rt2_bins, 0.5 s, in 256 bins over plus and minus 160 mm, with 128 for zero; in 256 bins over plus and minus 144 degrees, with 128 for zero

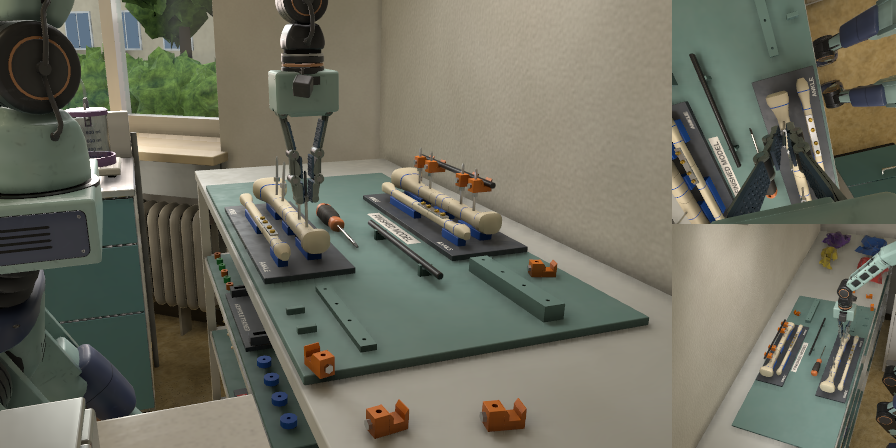R 404 52 127, 1 1 -100, -100 3 -1, 11. Base. Camera 131 -843 357, 32 90 -29, 94 -34 0

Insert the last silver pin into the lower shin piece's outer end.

0 128 128 120 128 128 128 244 128 128 128
